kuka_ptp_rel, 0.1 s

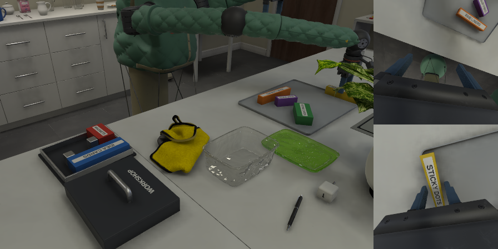R joints 98 -4 -111 43 111 -81 51, 996 151 48, 0 0 -100, -12 -99 0, 42. L joints 114 41 -89 115 -67 97 -104, 633 99 306, 0 0 -100, 0 -100 0, 110. Torso joints 466. Base. Camera 1334 -1222 573, -59 64 -50, 73 68 0

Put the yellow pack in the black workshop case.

R: PTP_REL {A1 -0.03, A2 0.01, A3 0.00, A4 0.00, A5 0.00, A6 -0.05, A7 -0.01}
R: GRIP(2.2)
